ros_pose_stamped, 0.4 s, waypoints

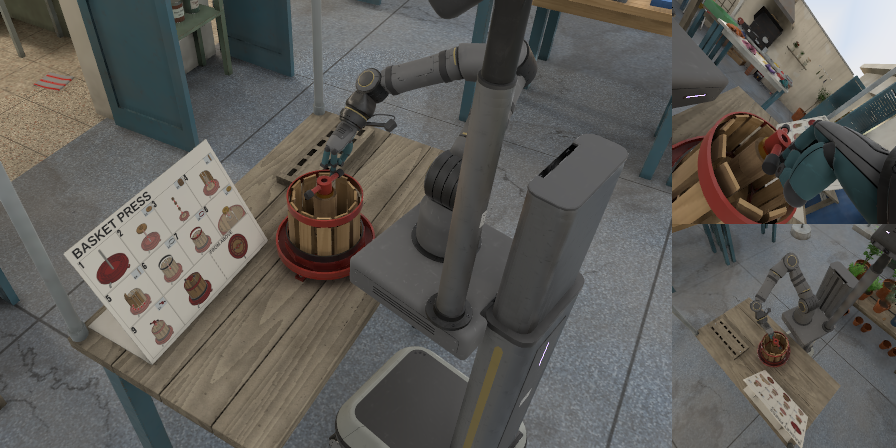R 354 45 214, -1 26 -96, -4 96 26, 0, tips 17 37 67, 14 43 105, 5 37 62. Base. Camera -390 820 1108, 49 -52 -70, -73 -69 0
pose: {position: {x: 0.3535, y: 0.0451, z: 0.2141}, orientation: {x: 0.019, y: -0.991, z: -0.134, w: 0.001}}
gripper: {position: 0.0000}
thumb: {thumb_x: 0.0174, thumb_y: 0.0368, thumb_z: 0.0675}
index: {index_x: 0.0139, index_y: 0.0431, index_z: 0.1054}
middle: {middle_x: 0.0050, middle_y: 0.0369, middle_z: 0.0624}
base: {forward: 0.0000, left: 0.0000, turn_left: 0.000}

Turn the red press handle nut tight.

pose: {position: {x: 0.3516, y: 0.0452, z: 0.2137}, orientation: {x: 0.021, y: -0.991, z: -0.134, w: 0.003}}
thumb: {thumb_x: 0.0180, thumb_y: 0.0369, thumb_z: 0.0680}
index: {index_x: 0.0138, index_y: 0.0407, index_z: 0.1047}
middle: {middle_x: 0.0050, middle_y: 0.0369, middle_z: 0.0623}
base: {forward: -0.0001, left: -0.0001, turn_left: 0.000}
